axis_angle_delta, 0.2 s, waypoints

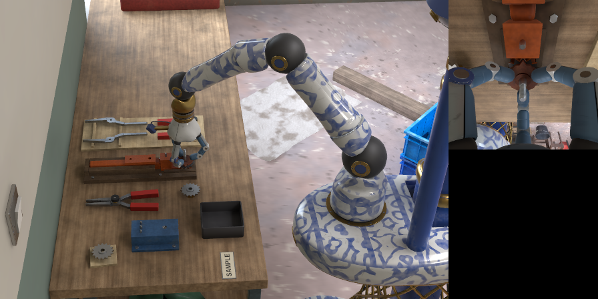R 507 -221 38, 0 1 -100, -51 -86 -1, 27, tips 0 -22 132, 18 11 132, -19 11 132. Base. Camera 545 1408 1375, -7 -78 -62, -100 8 1

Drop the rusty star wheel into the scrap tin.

position: 0.0 0.0 -0.2; rotation: 0.35 0.93 -0.12 0.1; gripper: 1.9; thumb: 0.0 0.4 0.1; index: -0.3 -0.2 0.1; middle: 0.4 -0.2 0.1
base: 0.0 0.0 0.0
